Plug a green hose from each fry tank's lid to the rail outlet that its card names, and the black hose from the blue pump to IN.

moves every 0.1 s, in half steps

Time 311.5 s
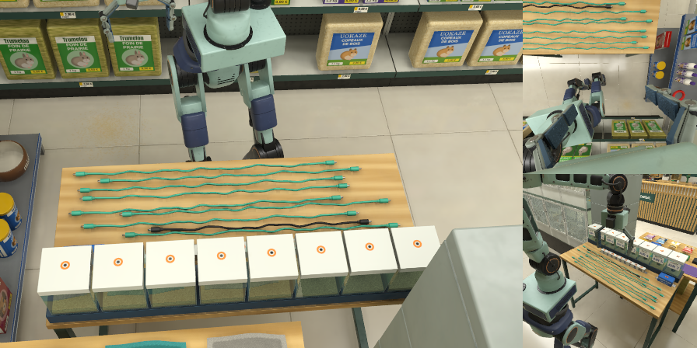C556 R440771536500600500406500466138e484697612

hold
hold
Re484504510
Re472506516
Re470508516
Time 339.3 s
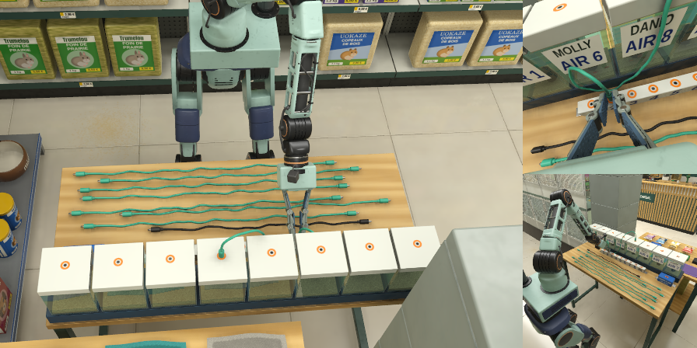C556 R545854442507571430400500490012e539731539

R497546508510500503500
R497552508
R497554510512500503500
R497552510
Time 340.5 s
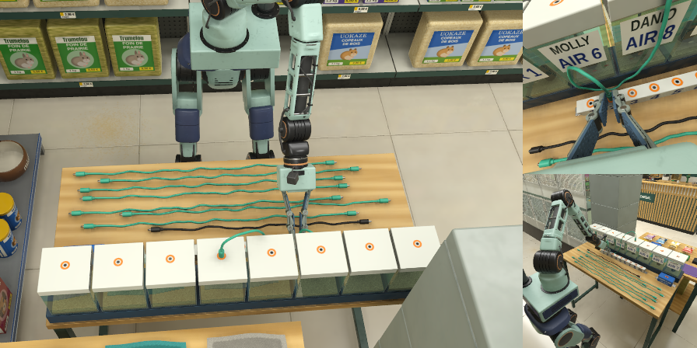C556 R545856442507571430400500490012e538731538

hold
hold
hold
R500500504
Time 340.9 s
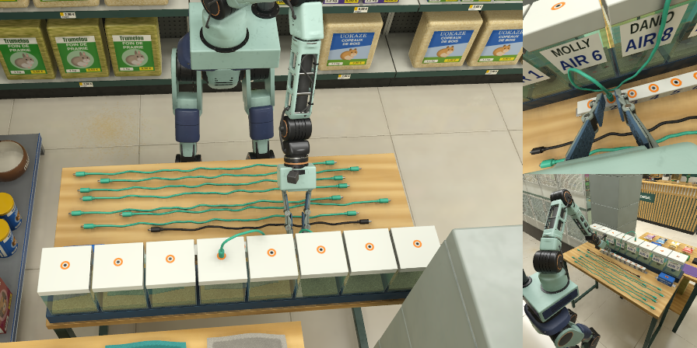C556 R545855442507571430400501491024e539731539

R498490520
R494478538502502498500
R492462562504504496500
R492452582504504496500
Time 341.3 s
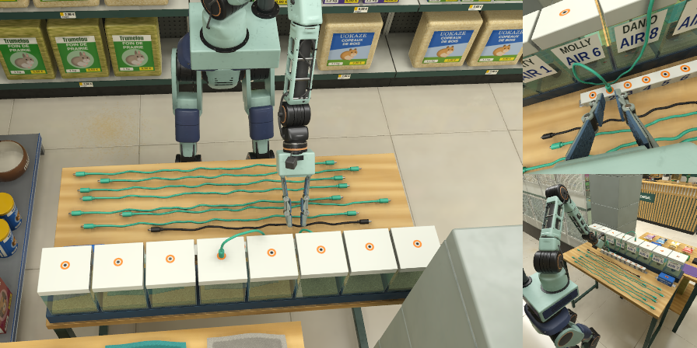C556 R544848452507572431400503493024e537725545

R491446592506506497500
R493446592509508495500
R499456578515512489500
R502468560522518484500
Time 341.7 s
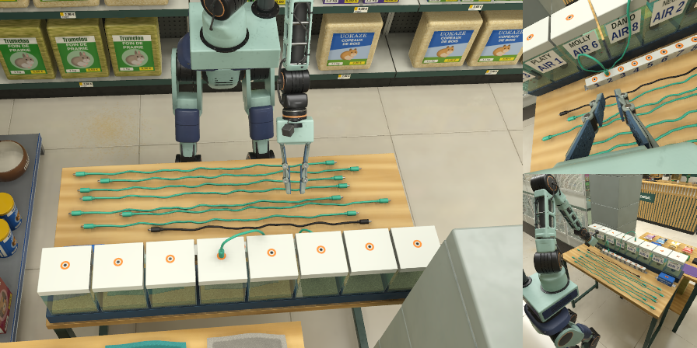C556 R543838471507577437400510500024e532711561

R509484533524522482500
R513500509524522482500
R518504498524522480500
R516504498526522478500
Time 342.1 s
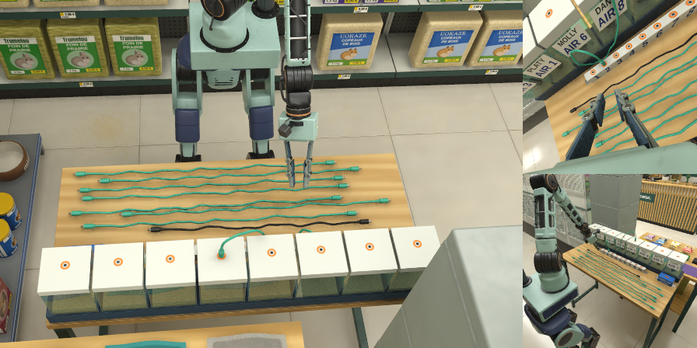C556 R546837473509586450404522520024e527709563

R516504500526522478500
R514504499524522480500
R514504499524522480500
R516504500524522480500
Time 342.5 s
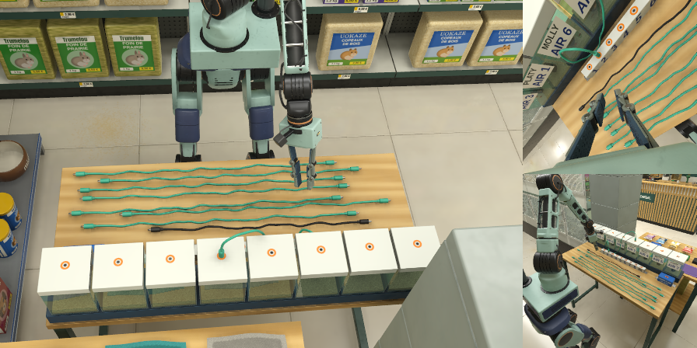C556 R549838473516592465414530540024e524709557

R514504497524522480500e498512476
R516504500524522480500
R516502498524522480500
R514504497524522480500
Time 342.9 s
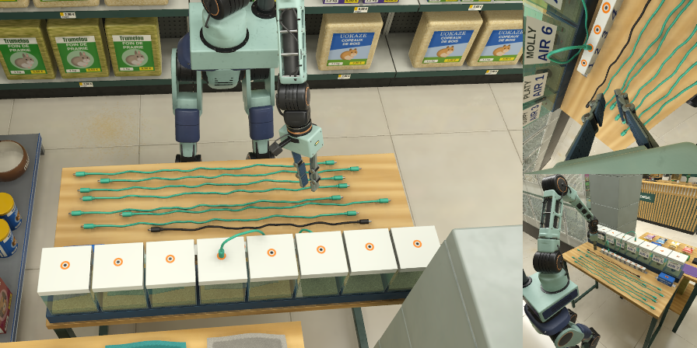C556 R552838473524594477425533557024e524712552

R516504500524522480500
R516504498522520480500
R516506498524522478500
R515510495524522478500
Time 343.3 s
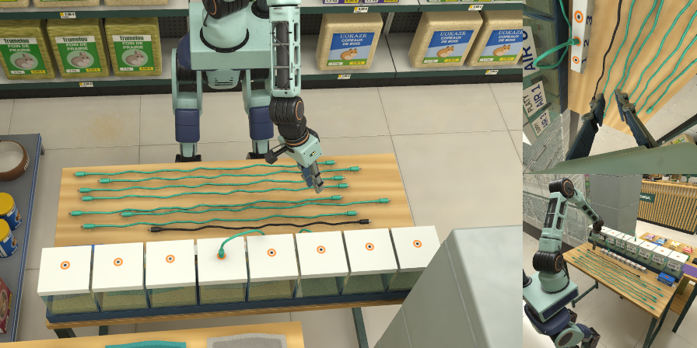C556 R556840472537592490443531576024e522716545

R517514494524522480500
R519516492524522480500
R517518490524522480500
R517522490524522480500
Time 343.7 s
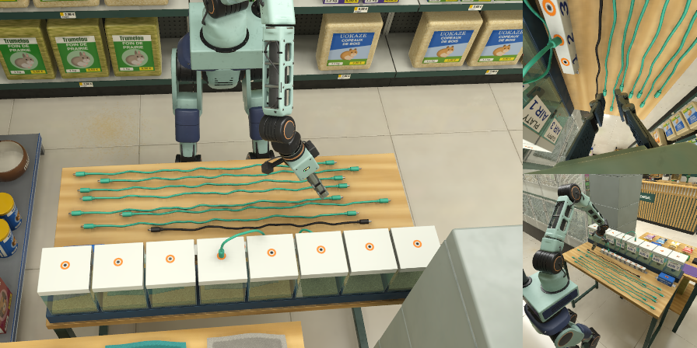C556 R560843470549587500461522589024e520722536

R517524490522522480500
R519528486522522480500
R519528486524522480500
R517530486524522480500
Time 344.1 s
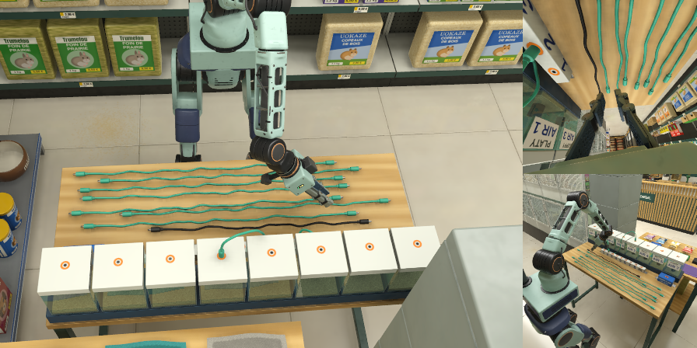C556 R564849467562578506479510597024e517731526

R515524487520520482500
R513520489515516485500
R511512493509510491500
R504508496505506494500
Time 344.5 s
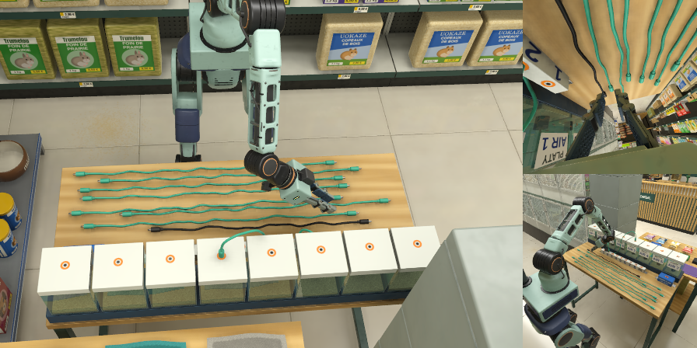C556 R567853465570571507490501599024e515738520

R502504498
R500502500502502498500
R500500500
R500500500500500500500
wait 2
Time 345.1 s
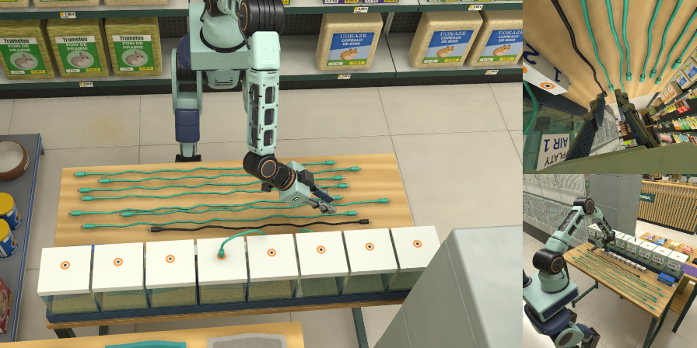C556 R567853465571571507491500600024e514739519

R516510504
R532520505
R550530507
R558536507
